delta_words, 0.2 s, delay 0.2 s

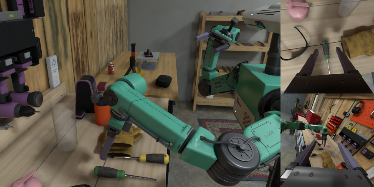R 259 149 892, -67 7 -74, -70 -40 59, 80. L -97 420 595, -33 93 16, 20 -9 98, 62. Camera 529, 0 37 93, 100 -1 0

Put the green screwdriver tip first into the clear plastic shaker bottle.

R right 1 tipaway 0 L left 3 down 11 near 2 tipnear 6 ccw 4 tipright 2
